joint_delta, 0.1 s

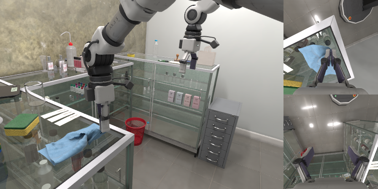R joints 145 0 99 0 -46 0, 563 -248 1178, 0 0 -100, 0 100 0, 96. L joints 118 -12 67 5 -58 77, 644 150 1052, -13 5 -99, -93 35 14, 2. Torso joints 789. Camera 275 469 1346, 55 -75 -36, -79 -60 5

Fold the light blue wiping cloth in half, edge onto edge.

R500501501500501500500 L495485468481449434498
